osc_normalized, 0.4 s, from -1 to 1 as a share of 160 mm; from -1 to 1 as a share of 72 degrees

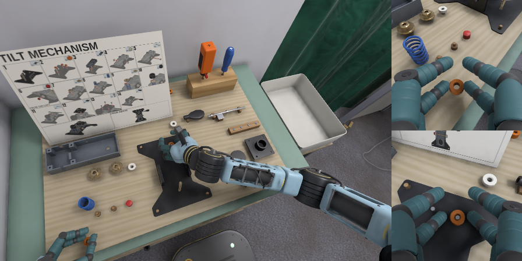R 549 96 46, 73 26 -63, 34 -94 0, 29, tips 19 -23 131, 19 22 131, -19 22 131, -19 -22 131. L 335 379 62, 54 -65 -55, -77 -64 0, 10, tips 19 14 130, 19 -12 130, -19 -17 131, -19 17 131. Base. Camera 253 182 692, 42 -25 -87, -33 -94 11

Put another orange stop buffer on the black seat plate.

[-0.108, -0.272, 0.209, 0.000, 0.000, 0.000, 0.48, 0.000, 0.000, 0.000, 0.000, 0.000, 0.000, 0.000, 0.000, 0.000, 0.000, 0.000, 0.000, 0.074, -0.394, 0.156, 0.148, 0.038, -0.271, 0.82, 0.000, 0.000, 0.000, 0.000, 0.000, 0.000, 0.000, 0.000, 0.000, 0.000, 0.000, 0.000, 0.000, 0.000, 0.000]
